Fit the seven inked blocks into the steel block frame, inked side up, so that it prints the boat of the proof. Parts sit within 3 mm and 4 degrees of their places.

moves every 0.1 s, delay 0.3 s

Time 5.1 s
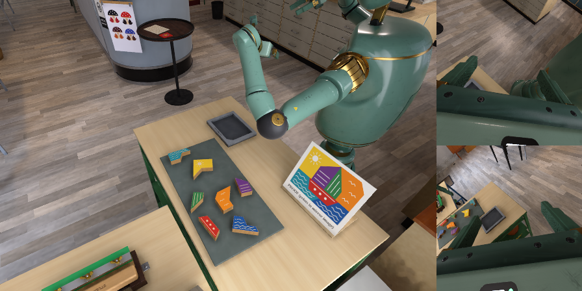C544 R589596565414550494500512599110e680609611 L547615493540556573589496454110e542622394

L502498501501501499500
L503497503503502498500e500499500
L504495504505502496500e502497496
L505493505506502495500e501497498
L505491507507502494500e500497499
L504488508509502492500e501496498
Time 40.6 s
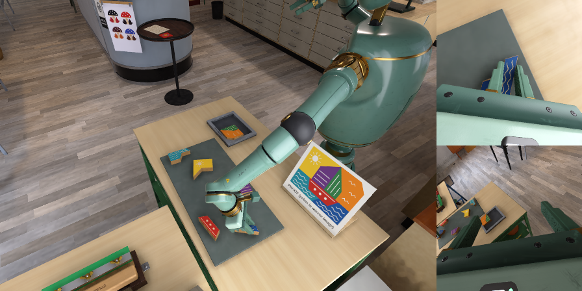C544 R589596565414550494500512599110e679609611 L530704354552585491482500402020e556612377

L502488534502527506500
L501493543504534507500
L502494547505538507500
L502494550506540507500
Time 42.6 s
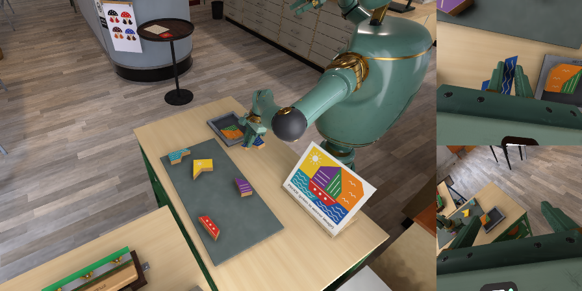C544 R589596565414550494500512599110e679609611 L533693452474596494479501598020e548615385

L501506549502539508500
L500506549504539508500
L500507548505539508500
L500507546506538507500
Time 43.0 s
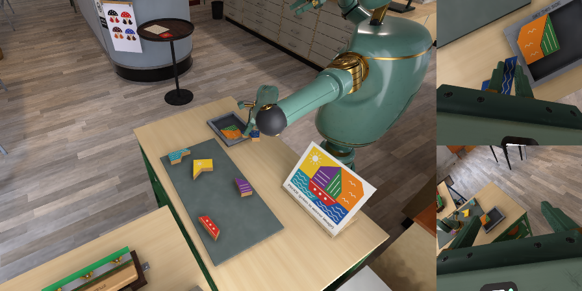C544 R589596565414550494500512599110e679609611 L534696474465593514538501592020e540621398

L501507542507535506500
L501505532506527505500
L500504520504518503500
L499504509503508501500
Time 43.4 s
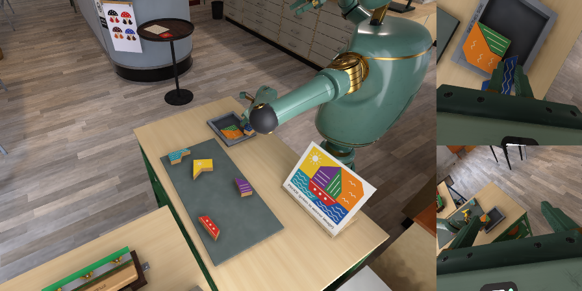C544 R589596565414550494500512599110e679609611 L534699492469588537578501563020e537625405

L500504502501502500500
hold
hold
hold
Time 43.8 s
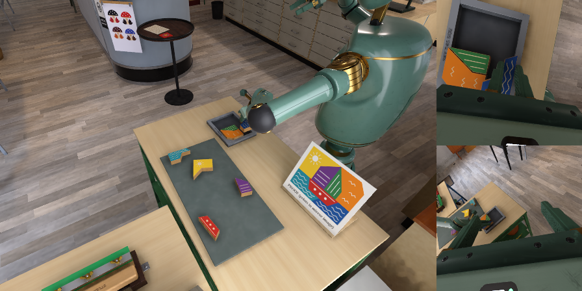C544 R589596565414550494500512599110e680609611 L535701498474585545587501549020e536627406

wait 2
L500501500
L500501501501499499500
L500502501
L500502500500500500500
L501503500
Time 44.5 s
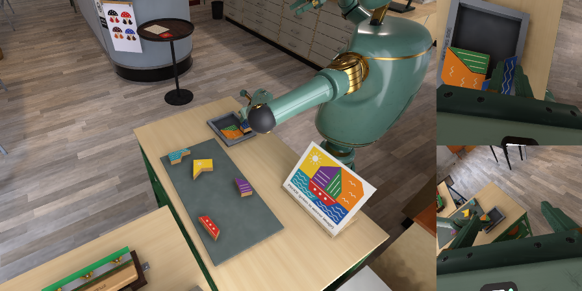C544 R589596565414550494500512599110e680609611 L535701497474585545587500549020e536627406

L500503499
L499504499
L498505500
L499505500
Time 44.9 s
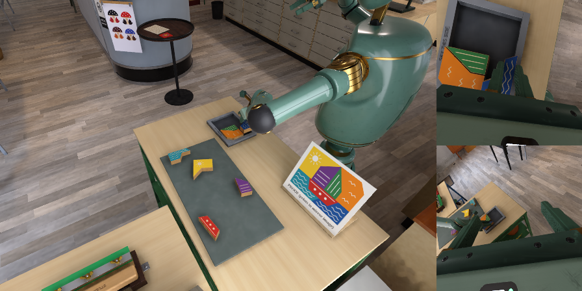C544 R589596565414550494500512599110e680609611 L535703498474585546587500550020e536627407

L500505500
L501505499
L501505499
L502504500
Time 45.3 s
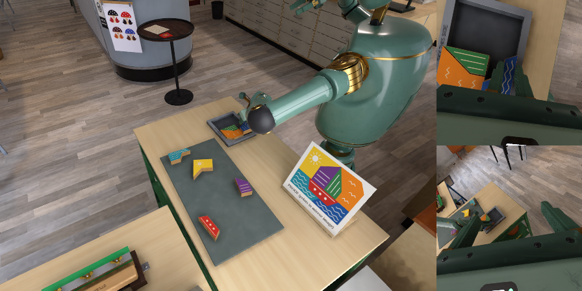C544 R589596565414550494500512599110e680609611 L534705498474585546587500550020e537629407

L502505500
L502504499
hold
hold
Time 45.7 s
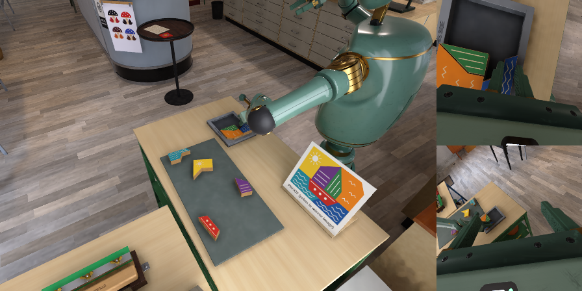C544 R589596565414550494500512599110e680609611 L535707498474585546587500550020e537630408

L500500500500500500514
L500500500500500500506
hold
hold
